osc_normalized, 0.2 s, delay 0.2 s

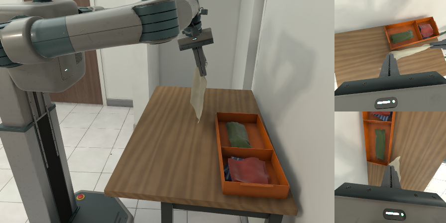R 618 124 292, 25 14 -96, -97 1 -25, 2. L 616 316 292, 40 -26 -88, -15 -97 22, 2. Base. Camera 615 -899 625, -12 88 -45, 99 14 -1

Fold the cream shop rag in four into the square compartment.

[0.037, -0.001, -0.026, -0.003, -0.010, 0.000, 0.99, 0.055, -0.003, -0.027, -0.003, -0.013, -0.002, 1.00, 0.000, 0.000, 0.000]
